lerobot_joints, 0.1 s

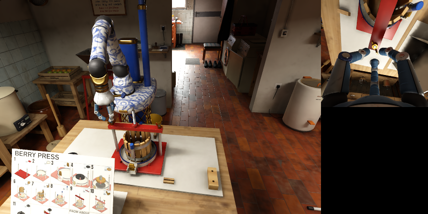R joints -2 23 11 97 -5 60 28, 515 80 1057, 0 0 -100, 97 -24 0, 25, tips 0 -21 147, 18 10 147, -17 10 147. Torso joints 581. Base. Camera 1189 451 1545, -84 -14 -52, -14 99 -3
{"j1.pos": -1.6, "j2.pos": 23.0, "j3.pos": 10.8, "j4.pos": 97.1, "j5.pos": -5.1, "j6.pos": 60.4, "j7.pos": 28.1, "grip.pos": 18, "thumb_x.pos": 0.0, "thumb_y.pos": -21.1, "thumb_z.pos": 146.7, "index_x.pos": 18.2, "index_y.pos": 10.5, "index_z.pos": 146.7, "middle_x.pos": -17.3, "middle_y.pos": 10.0, "middle_z.pos": 147.0, "t1.pos": 581.2, "forward.pos": 0.0, "left.pos": 0.0, "turn_left.pos": 0.0}

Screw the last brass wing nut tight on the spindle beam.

{"j1.pos": -1.5, "j2.pos": 24.1, "j3.pos": 11.0, "j4.pos": 98.4, "j5.pos": -5.5, "j6.pos": 58.1, "j7.pos": 26.3, "grip.pos": 18, "thumb_x.pos": 0.0, "thumb_y.pos": -21.3, "thumb_z.pos": 146.4, "index_x.pos": 18.1, "index_y.pos": 10.2, "index_z.pos": 146.3, "middle_x.pos": -17.6, "middle_y.pos": 10.2, "middle_z.pos": 147.1, "t1.pos": 581.2, "forward.pos": 0.2, "left.pos": 0.1, "turn_left.pos": 0.0}
